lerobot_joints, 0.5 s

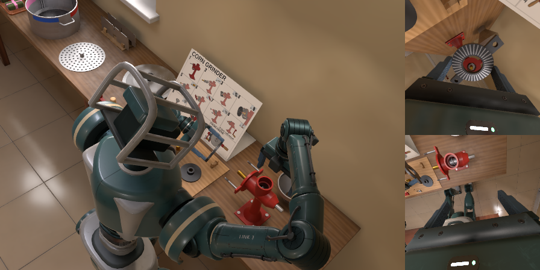R joints -15 133 42 115 136 -89 46, 340 -241 1208, 0 0 -100, 0 -100 0, 110. L joints 14 40 -26 107 98 -51 74, 438 86 929, 25 -91 -33, 74 -4 67, 90. Torso joints 424. Base. Camera -320 -521 2154, 48 43 -76, 74 -66 10
{"right_j1.pos": -14.9, "right_j2.pos": 133.0, "right_j3.pos": 41.7, "right_j4.pos": 114.7, "right_j5.pos": 135.6, "right_j6.pos": -88.7, "right_j7.pos": 46.0, "right_grip.pos": 100, "left_j1.pos": 13.5, "left_j2.pos": 39.6, "left_j3.pos": -26.5, "left_j4.pos": 107.1, "left_j5.pos": 98.1, "left_j6.pos": -51.2, "left_j7.pos": 74.0, "left_grip.pos": 81, "t1.pos": 424.0, "forward.pos": 0.0, "left.pos": 0.0, "turn_left.pos": 0.0}

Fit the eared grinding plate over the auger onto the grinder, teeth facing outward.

{"right_j1.pos": -14.8, "right_j2.pos": 133.0, "right_j3.pos": 41.7, "right_j4.pos": 114.8, "right_j5.pos": 135.6, "right_j6.pos": -88.7, "right_j7.pos": 46.0, "right_grip.pos": 100, "left_j1.pos": 16.4, "left_j2.pos": 24.8, "left_j3.pos": -27.7, "left_j4.pos": 96.6, "left_j5.pos": 108.3, "left_j6.pos": -58.5, "left_j7.pos": 47.8, "left_grip.pos": 73, "t1.pos": 424.1, "forward.pos": -0.1, "left.pos": 0.0, "turn_left.pos": 0.0}
